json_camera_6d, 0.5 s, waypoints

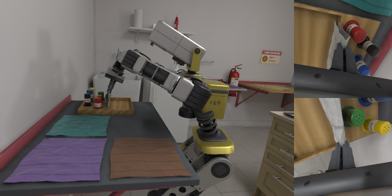R -256 -94 1223, -41 90 17, -90 -36 -24, 3. L -228 -45 1035, -40 90 17, -90 -36 -24, 3. Base. Camera 363, 6 -97 -25
{"right": {"position": [-0.256, -0.094, 1.223], "rotation": [0.151, 0.253, -0.956, -0.901, -0.362, -0.238], "gripper": 0.003}, "left": {"position": [-0.228, -0.045, 1.035], "rotation": [0.152, 0.253, -0.955, -0.902, -0.359, -0.238], "gripper": 0.003}, "base": [0.000, 0.000, 0.000]}

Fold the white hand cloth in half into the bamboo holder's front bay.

{"right": {"position": [-0.242, -0.073, 1.231], "rotation": [0.151, 0.252, -0.956, -0.877, -0.412, -0.247], "gripper": 0.006}, "left": {"position": [-0.212, -0.025, 1.043], "rotation": [0.151, 0.256, -0.955, -0.875, -0.414, -0.249], "gripper": 0.004}, "base": [0.000, 0.000, 0.000]}
